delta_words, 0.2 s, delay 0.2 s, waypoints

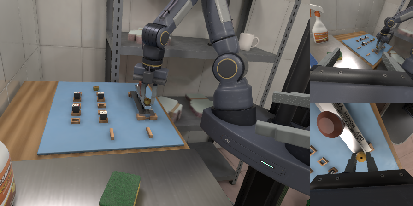R 15 336 741, 0 100 0, 98 0 -21, 25. L 222 154 348, -79 18 59, 57 -15 81, 110. Base. Camera 416, 5 42 91, 99 -12 0

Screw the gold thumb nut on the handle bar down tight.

R right 1 cw 49 close 4 L right 0 tipaway 0 B500500500
